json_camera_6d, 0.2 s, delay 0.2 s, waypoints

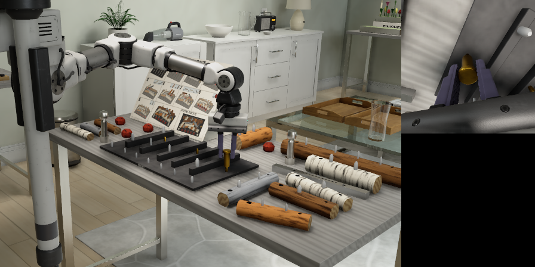R 77 59 1463, -2 95 31, -99 -6 13, 24. Base. Camera 565, 2 -95 -30
{"arm": {"position": [0.077, 0.059, 1.463], "rotation": [-0.144, 0.302, -0.943, -0.989, -0.064, 0.130], "gripper": 0.024}, "base": [0.000, 0.000, 0.000]}

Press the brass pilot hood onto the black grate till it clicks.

{"arm": {"position": [0.077, 0.065, 1.464], "rotation": [-0.145, 0.298, -0.944, -0.989, -0.072, 0.129], "gripper": 0.000}, "base": [0.000, 0.000, 0.000]}
